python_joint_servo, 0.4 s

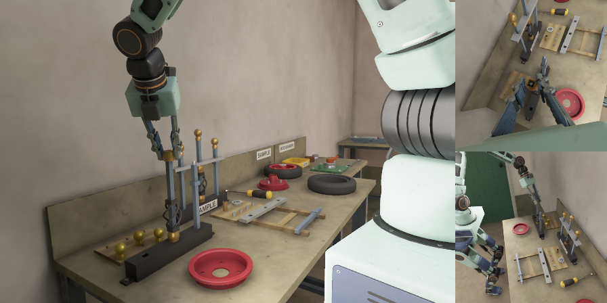R joints -68 28 -53 106 -14 42 75, 551 94 269, 40 -40 -82, -69 -72 1, 27. Torso joints 392. Base. Camera -63 459 369, 73 -67 -15, -68 -74 -3
arm.servo_j([-1.189, 0.489, -0.918, 1.851, -0.250, 0.736, 1.314])
arm.gripper.move(0.027)
torso.move(0.392)
base.move(0.000, 0.000, 0.000)

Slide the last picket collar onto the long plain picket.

arm.servo_j([-1.151, 0.590, -0.873, 1.909, -0.215, 0.601, 1.354])
arm.gripper.move(0.000)
